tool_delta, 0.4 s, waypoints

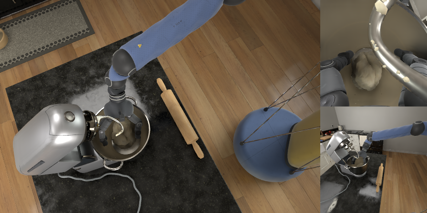R -195 1066 261, -3 79 -61, -97 -18 -18, 111, tips 0 -68 177, 15 66 178, -15 66 178. Camera 1186, -3 94 34, 100 4 0

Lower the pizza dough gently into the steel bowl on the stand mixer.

R497499503498496500501t500499500i500501501m500500501
